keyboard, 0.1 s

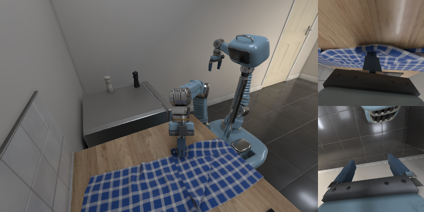R 504 474 1327, 0 100 0, -91 0 -41, 94. L 71 473 375, -1 84 -54, 100 1 0, 2. Camera 1405, -2 55 83, 100 4 0

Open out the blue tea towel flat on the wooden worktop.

L> d1 r5 w1 e1 j2 x2
